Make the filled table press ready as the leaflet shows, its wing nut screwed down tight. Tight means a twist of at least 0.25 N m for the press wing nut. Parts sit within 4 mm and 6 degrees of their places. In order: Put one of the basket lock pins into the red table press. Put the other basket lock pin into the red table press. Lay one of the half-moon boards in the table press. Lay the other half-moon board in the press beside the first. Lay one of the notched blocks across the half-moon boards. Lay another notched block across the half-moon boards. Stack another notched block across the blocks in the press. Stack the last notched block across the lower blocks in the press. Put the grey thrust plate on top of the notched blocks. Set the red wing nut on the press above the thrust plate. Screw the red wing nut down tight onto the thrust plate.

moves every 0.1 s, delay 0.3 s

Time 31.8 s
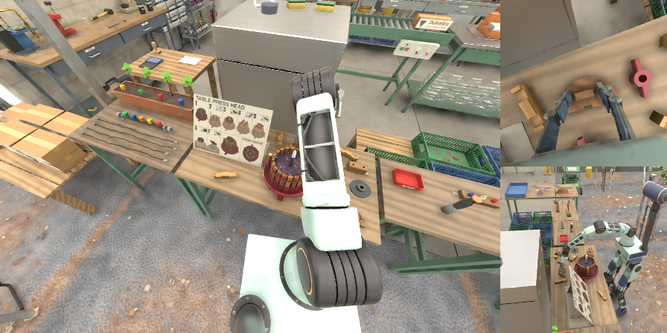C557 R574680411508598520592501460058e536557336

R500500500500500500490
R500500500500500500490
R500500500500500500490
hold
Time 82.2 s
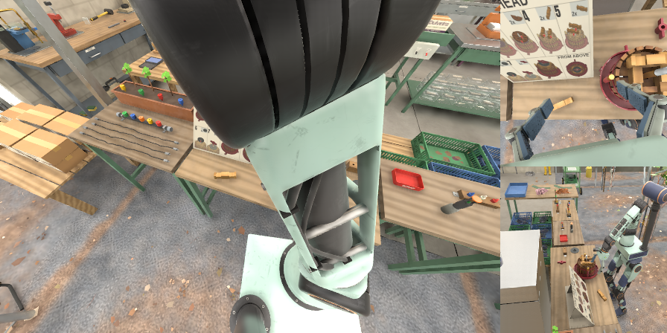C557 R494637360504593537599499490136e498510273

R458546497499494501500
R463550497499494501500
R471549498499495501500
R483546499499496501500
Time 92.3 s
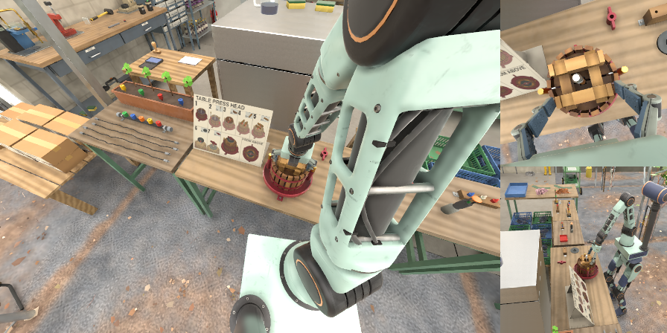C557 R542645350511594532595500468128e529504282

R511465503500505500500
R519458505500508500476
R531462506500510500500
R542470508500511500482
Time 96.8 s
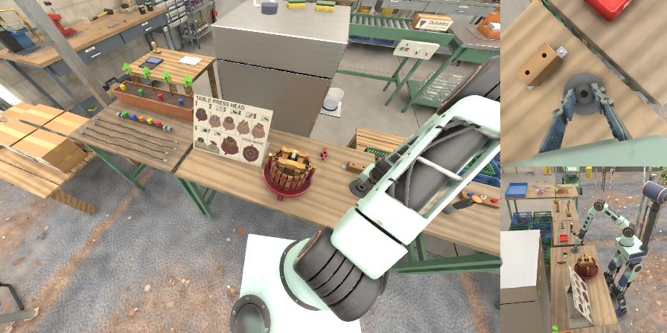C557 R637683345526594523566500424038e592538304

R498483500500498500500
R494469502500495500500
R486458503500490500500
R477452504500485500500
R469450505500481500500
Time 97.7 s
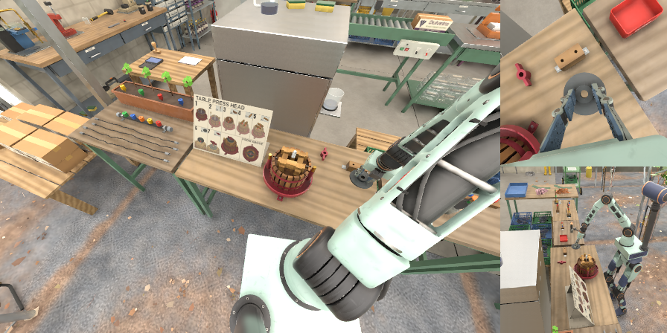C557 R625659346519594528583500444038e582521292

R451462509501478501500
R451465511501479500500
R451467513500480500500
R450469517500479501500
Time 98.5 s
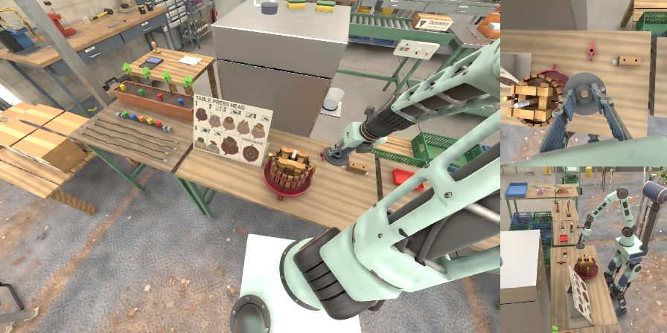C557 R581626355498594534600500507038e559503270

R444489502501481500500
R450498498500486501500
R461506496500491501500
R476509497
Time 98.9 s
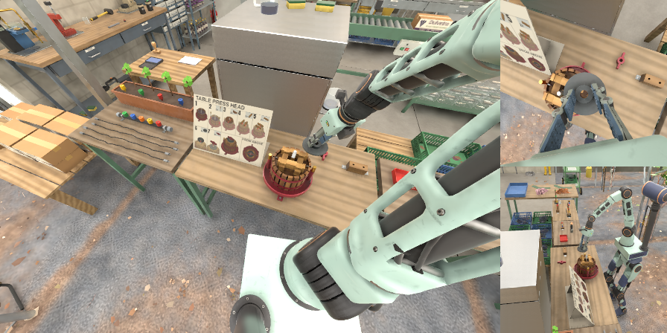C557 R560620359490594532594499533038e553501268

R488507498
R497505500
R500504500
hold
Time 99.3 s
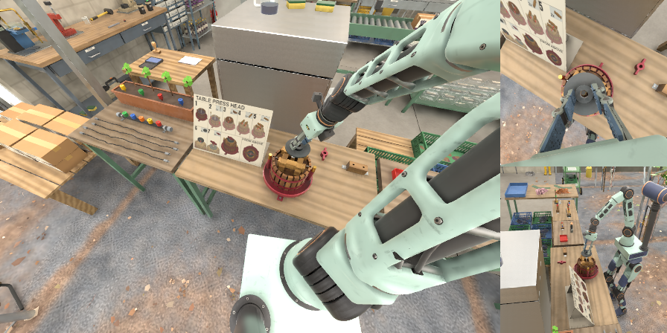C557 R546622357485594531590500544038e550501268

hold
hold
R500500500
R499503500
R499505500499499500500
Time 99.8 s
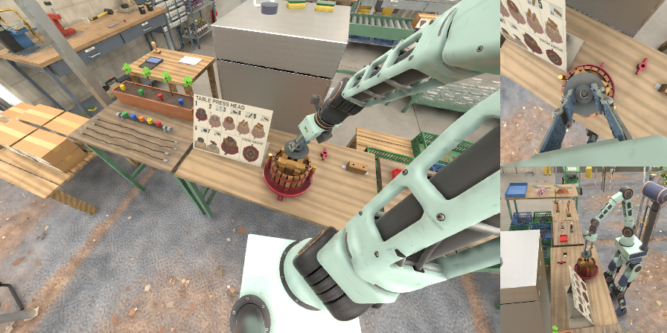C557 R546624357485594531590500543038e551501269

R500505500
R500504500
R500504499
R500505499
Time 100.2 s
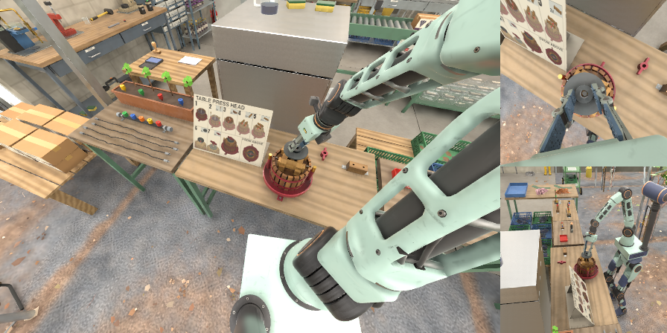C557 R545626357485594530590500544038e552502271

R500505500
R500504500
R500504499
R500504499
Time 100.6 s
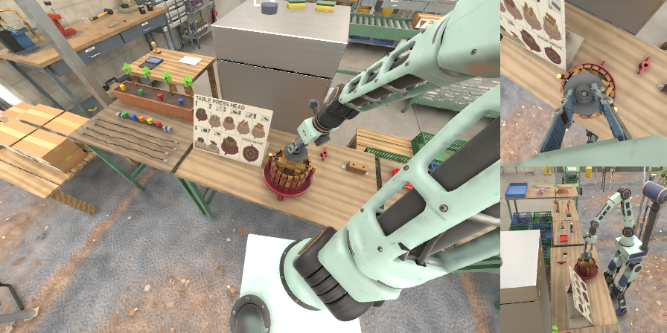C557 R545628357485594530590500544038e553502272

R500504500
R500504500
R500504500
R500504500
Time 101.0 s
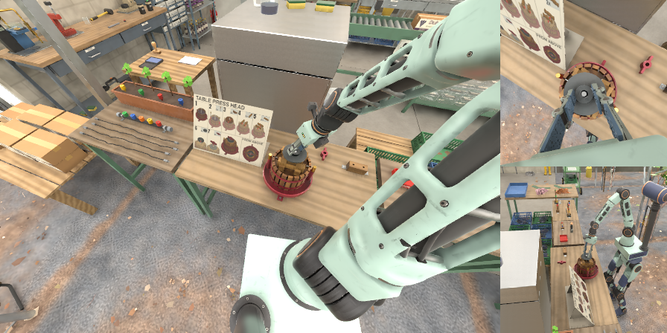C557 R545631357485594530590500544038e555503274

R500504500
R500505499
R500505499
R500504499
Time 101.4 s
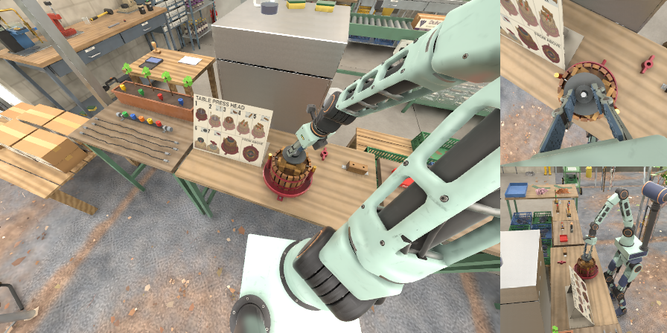C557 R545633357485594530590500544038e556503275

R500504500
R500504500
hold
R500499500
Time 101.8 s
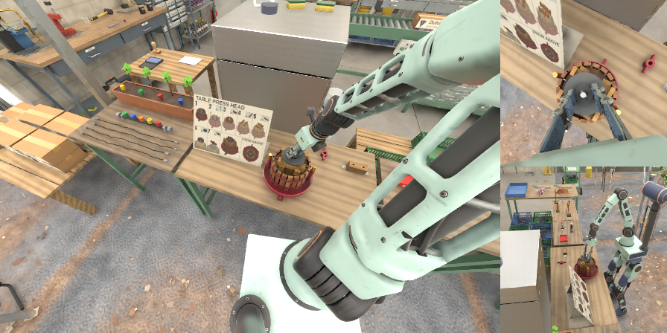C557 R545635357485594530590500544038e557504277

hold
hold
hold
hold
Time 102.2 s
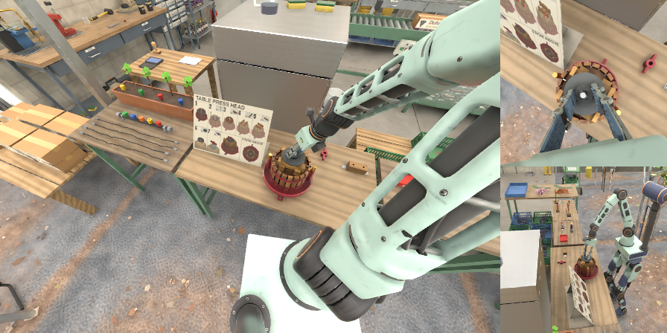C557 R545636357485594530590500544038e558504277

hold
R500500499500500500522
hold
hold
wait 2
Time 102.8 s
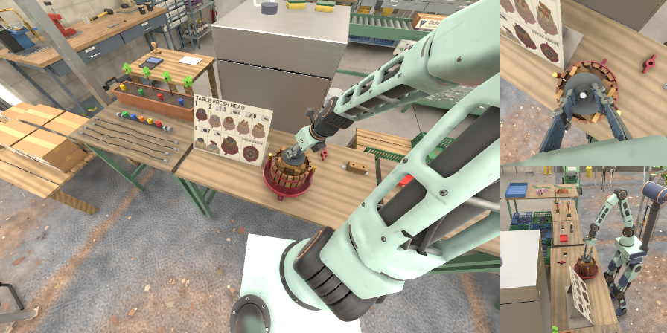C557 R545636357485594530590500544044e558504278

hold
R500499500
R500497500
R500491500
R501482501499501500500
R506475504498504499500
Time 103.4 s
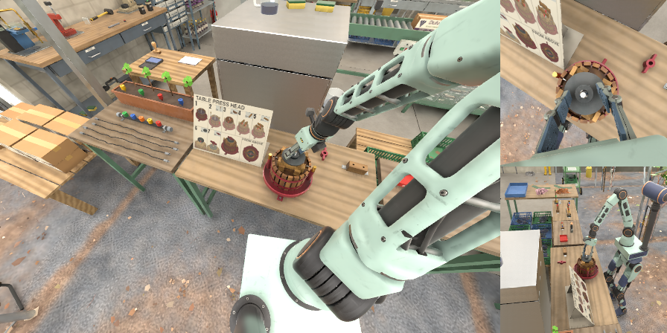C557 R545635357485594530590500544060e557504277

R514473511497509499500
R524481517495514499500
R537494525492519498500
R544508529490523498500
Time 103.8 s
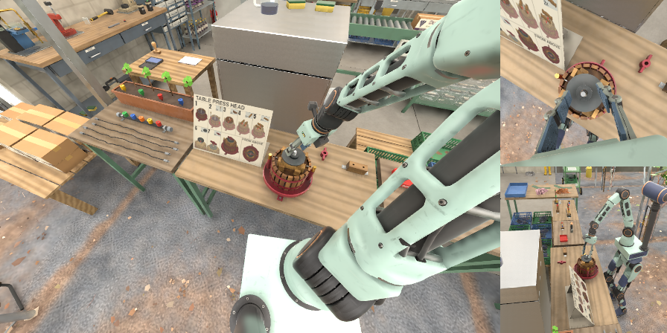C557 R546629358486595529591500542060e554502273

R545520530489525498500
R545527529489526499500
R544532529490526500500
R543536529491524500500
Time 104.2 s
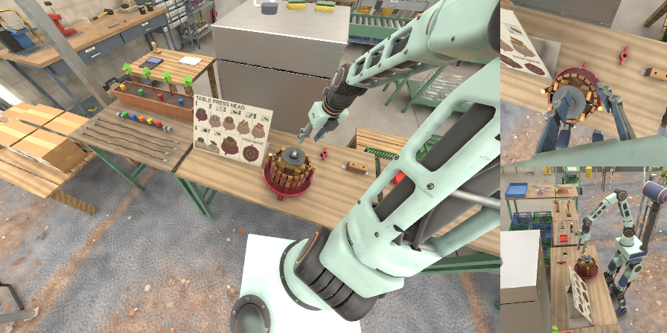C557 R563626369497598519599501511060e559508287

R541539528492520501500
R539541526495514501500
R536543524498507500500
R533546523
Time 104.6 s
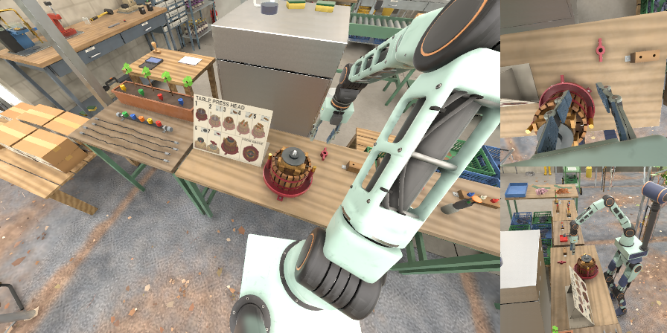C557 R579638381501600505598501478060e565521304

R529547521
R525545518
R519540514
R512531509
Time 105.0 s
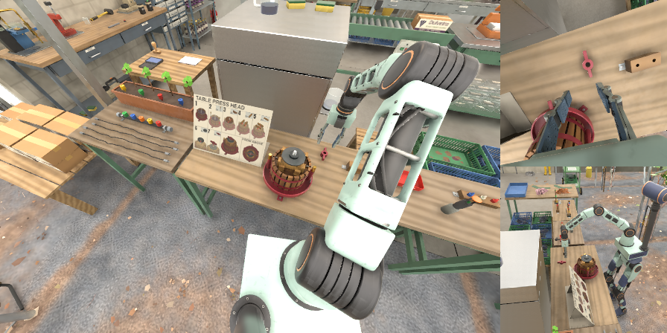C557 R595656392500600498594500465060e574542320

R507518505
R503507502
R501502501
hold
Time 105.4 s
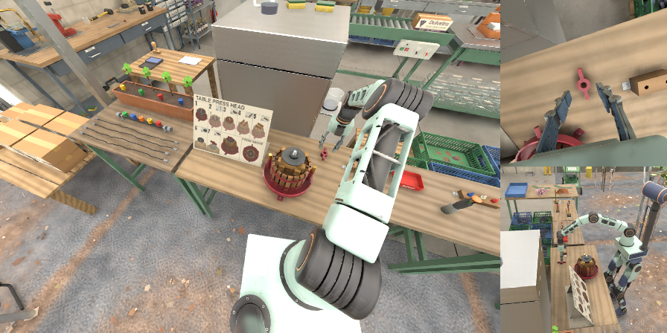C557 R603673398500600499594500465060e579559327

hold
hold
R499504500
R498510500
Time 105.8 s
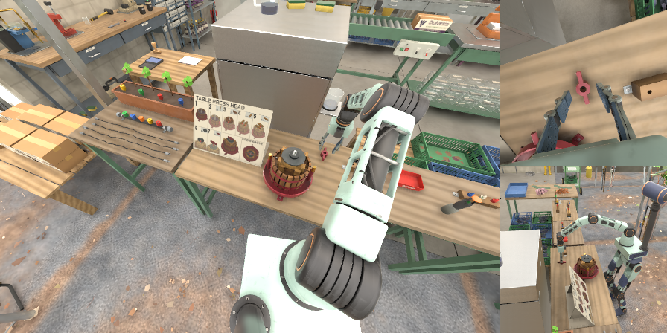C557 R604675399500600500594500465060e579561327

R498517500
R499521500
R499518500
R499511500
R500505500
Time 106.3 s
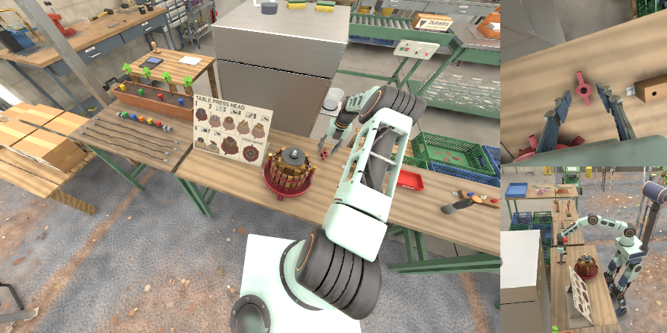C557 R603680399500600500594500465060e579565328

hold
hold
R500500500500500500460
R500500500500500500460
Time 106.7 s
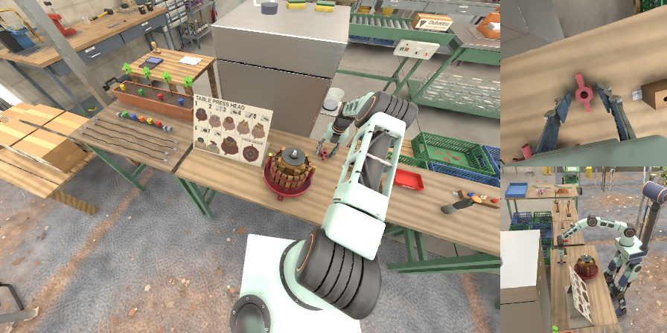C557 R603685398500600500594500465060e579567329

R500500500500500500460
R500500500500500500460
R500500500500500500464
hold
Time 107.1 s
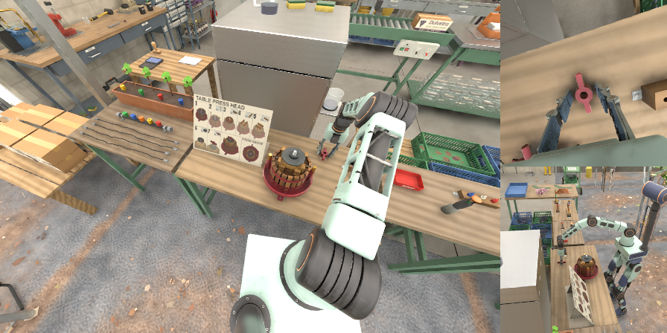C557 R603685398500600500594500465049e579567329

hold
hold
R500498500
R499494500
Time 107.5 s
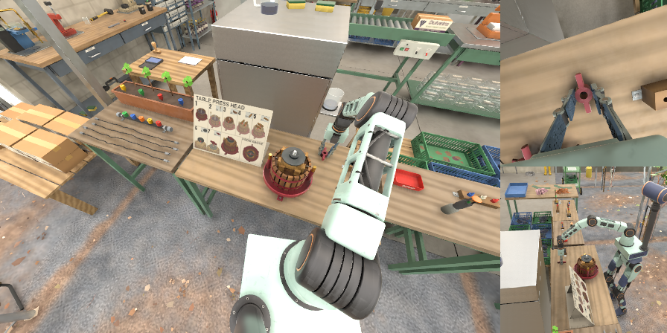C557 R603685398500600500594500465035e579567329

R498483499500498500500e503487494
R496471498500495500500e502477490
R491458494500489500500e498465488
R484452489500483500500
R478449485500479500500
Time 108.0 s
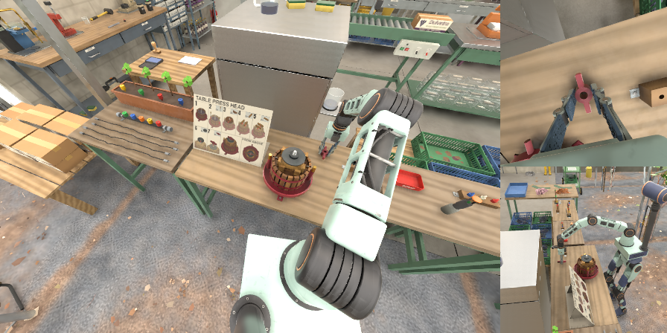C557 R603680398500600500595500467035e580564328

R474450482499478501500
R470453480499478501500
R469457479499478500500
R466459478499477500500
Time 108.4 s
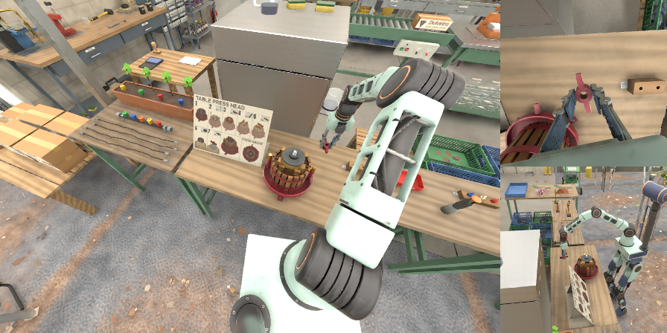C557 R594657392501600501600499497035e577541318

R464459477499477501500
R463462475499478501500
R462465475499478501500
R460468474499478500500
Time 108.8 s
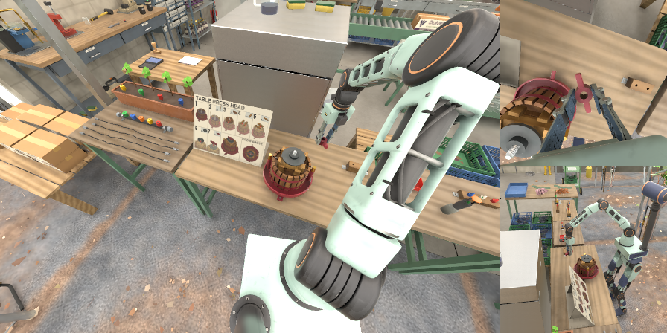C557 R580639382501600501595499530035e571525306

R458470473499478500500
R457476472499478501500
R457484473499480501500
R461495475499485501500
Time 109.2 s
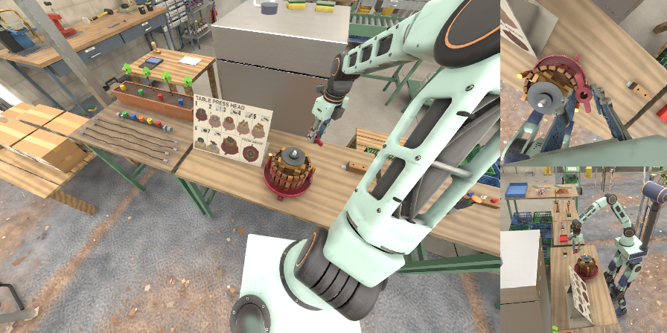C557 R565627372501600501582499557035e565515296

R469504480499490500500
R481508488
R492507495500499501500
R498506498
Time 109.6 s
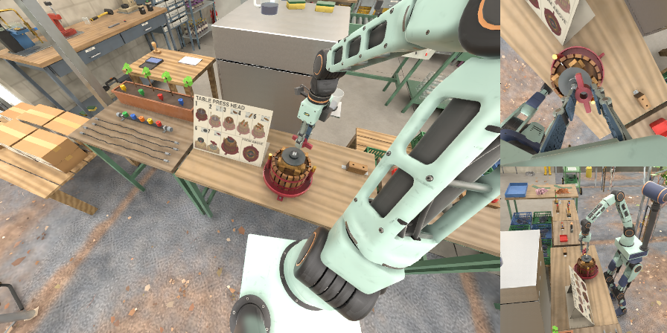C557 R548622360501600500565499576035e557507286

R499504499
R500502500
hold
R500500500
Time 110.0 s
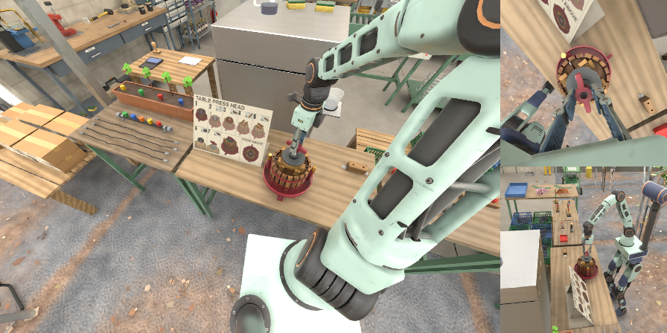C557 R545625358500600500563500578035e555507285

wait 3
R500500500
R501503500
R501505499
R500505499
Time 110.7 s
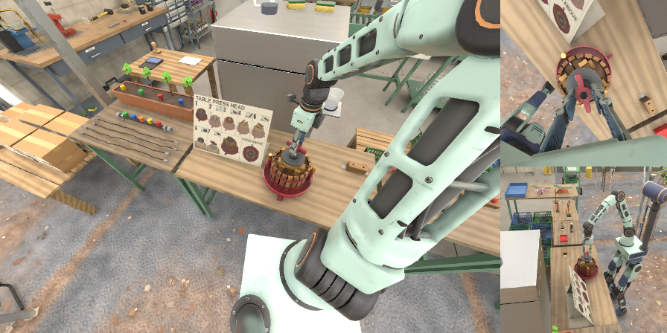C557 R545626358500600500563500578035e555507285

R500505500
R500505500
R500505500
R500505500
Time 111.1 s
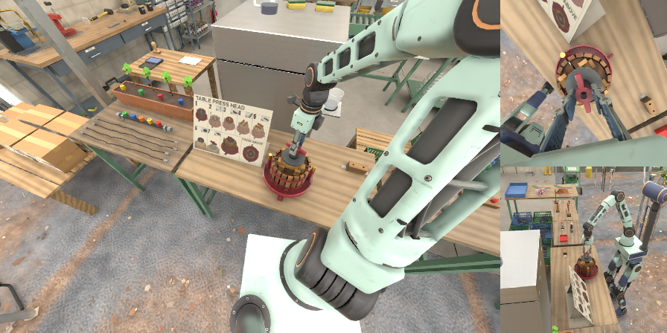C557 R545628357500600500563500578035e556507286

R500505500
R500499500
hold
hold
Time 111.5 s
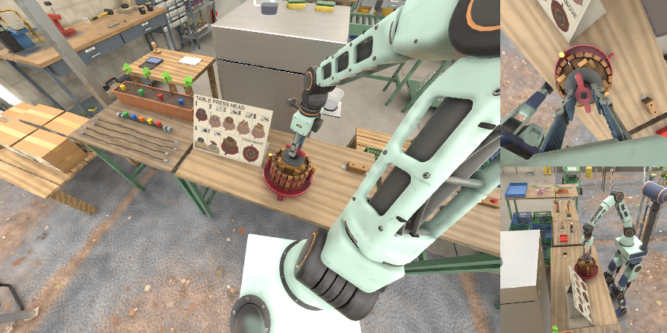C557 R545630358500600500563500578035e556508288

hold
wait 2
R500500500500512499500
R500500501500526499500
R500500500500541500500
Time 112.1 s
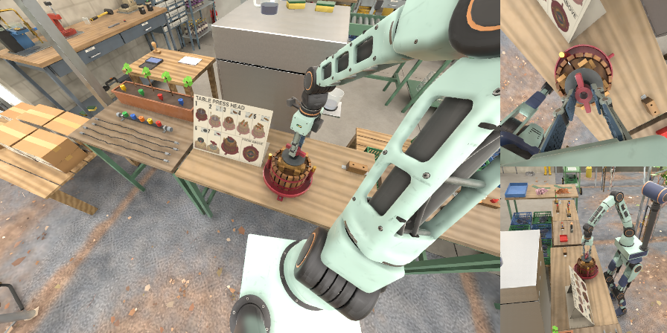C557 R545630357500600500563500578035e556508287

R500501500501552500500
R500501500501556500500
R501501500500557500500
R501501500500558500500
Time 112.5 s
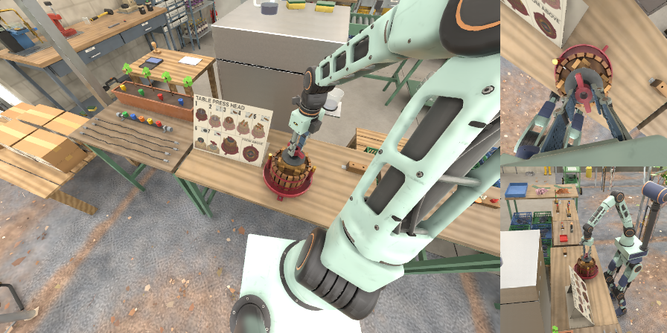C557 R545630358500600500587500550035e554507288

R501501500500558500500
R501501500500558500500
R500501500500558500500
R500501500500559500500
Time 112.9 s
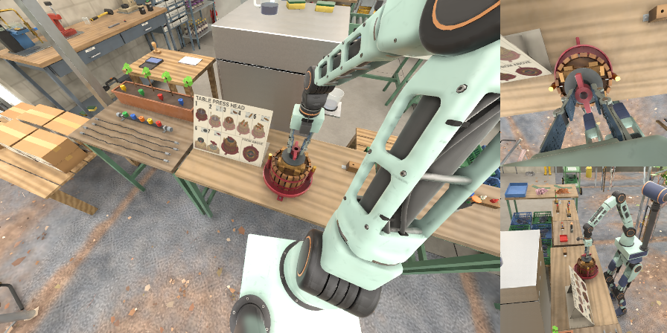C557 R545630358500600500590500457035e547507288

R500501500500558500500
R500501500500559500500e495500501
R500501500500558500500
R500501500500559500500
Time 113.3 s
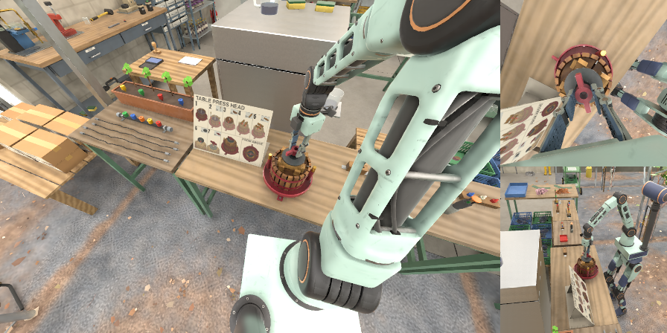C557 R545630358500600500525500403035e543506289

R500500500500556500500
R500500500500546500500
R500500500500533499500
R500500500500518499500
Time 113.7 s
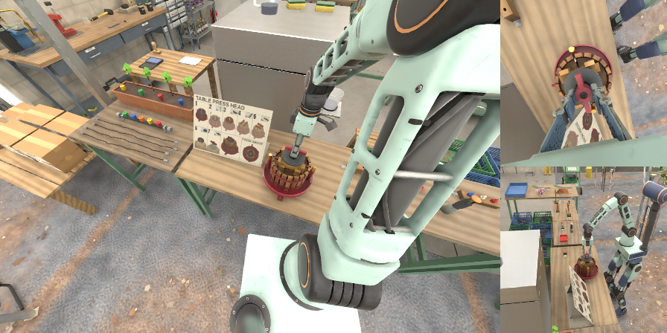C557 R545630357500600499451500413035e541506289

hold
hold
R501501500501500500540
R501501500501500500540
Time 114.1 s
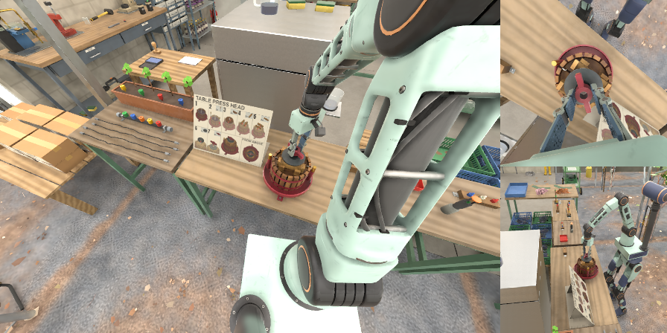C557 R545630357500600499414500449035e539506289

R500501500500499499540
R499500500500499499540
R499500500500500500533
hold
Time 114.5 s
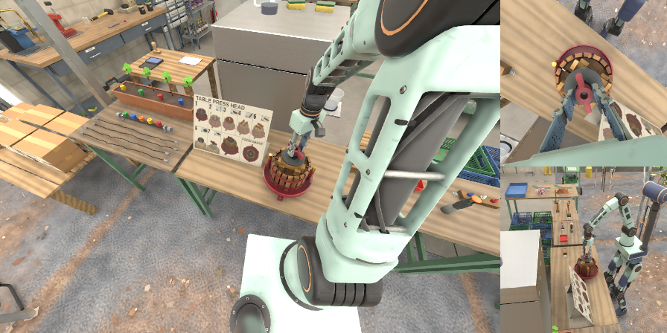C557 R545630357500600500414500449050e539506289

hold
R500500500
R500500498
R500501488500497500500
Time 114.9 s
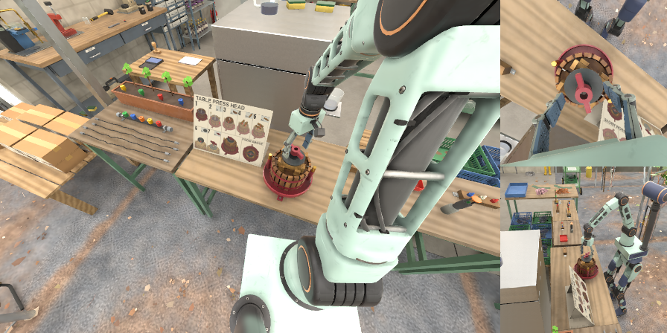C557 R545630357500600500414500448090e539506289

R498502476500494500500
R494501467500489500500
R489500464500485500500
R482500469500482500500
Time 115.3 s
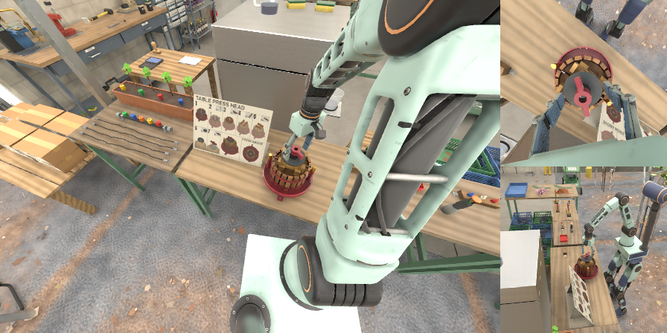C557 R545631352500600500417500445090e539505285

R475500476500478500500
R472501491499477500500
R475501507499477500500
R485501521499477500500
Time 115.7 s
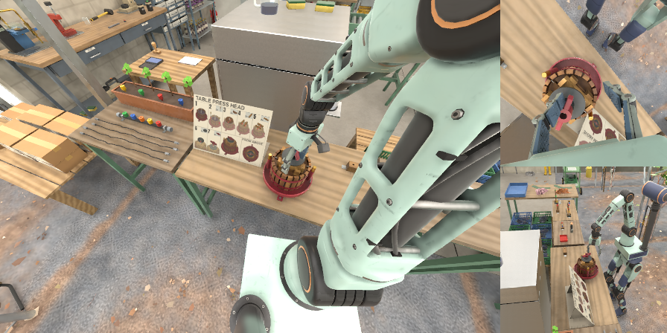C557 R539631340500600501431501428090e538502276

R498500529500477500500
R515500531500477500500
R528501528500478500500
R539501517500478501500
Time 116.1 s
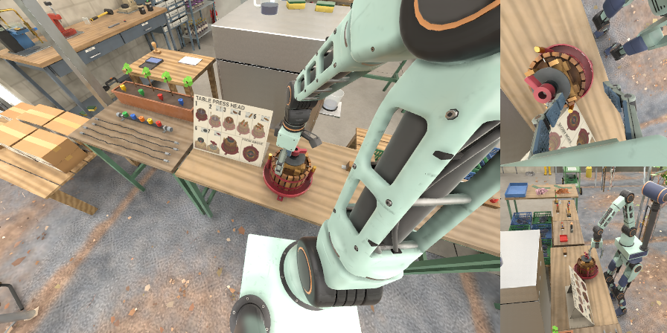C557 R532631346501600500464500407090e537503281

R546500505500477500500
R545500489500477500500
R537500477500478500500
R523500468500478499500
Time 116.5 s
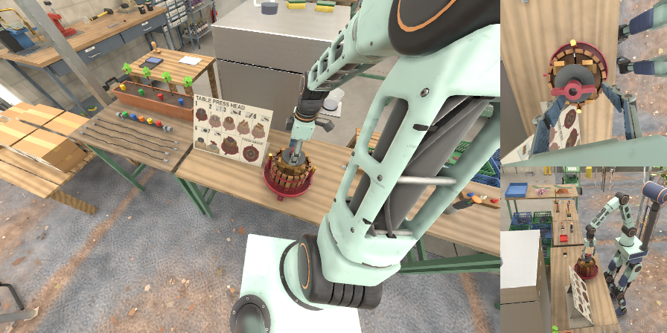C557 R547631353500600500497500400089e542505286

R509500466501477499500
R493500471500477499500
R482500482499477499500
R475501498499477500500
